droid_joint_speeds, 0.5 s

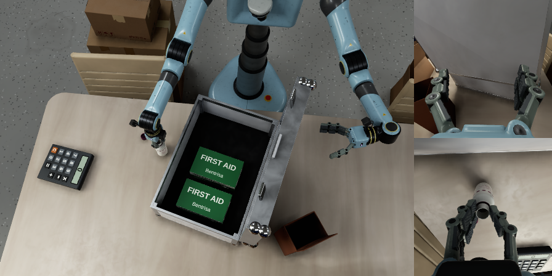R joints 68 14 30 7 -96 -88, 659 -393 126, 0 1 -100, 97 -24 0, 23. L joints 63 23 40 -83 95 -94, 676 257 354, 23 -97 -9, -94 -20 -27, 104. Torso joints 415. Camera 1193 -89 1637, -36 -6 -93, -11 99 -2

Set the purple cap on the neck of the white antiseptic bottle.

[0.11, -0.01, -0.27, -0.02, 0.13, -0.03, 0.86, 0.00, 0.00, -0.02, 0.00, 0.00, -0.02, 0.00, 0.005]
